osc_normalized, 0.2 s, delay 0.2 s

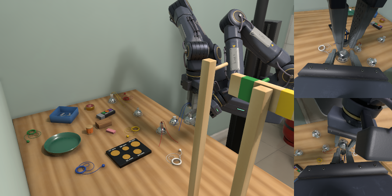R 487 -43 185, 0 0 -100, 34 94 0, 16. L 490 -44 124, 62 -53 -57, -65 -76 0, 44. Base. Camera 1238 375 606, -68 -60 -42, -66 75 0

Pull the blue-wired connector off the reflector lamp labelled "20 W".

[0.000, 0.000, 0.000, 0.000, 0.000, 0.000, 1.00, 0.000, 0.000, 0.000, 0.000, 0.000, 0.000, 0.37, 0.000, 0.000, 0.000]
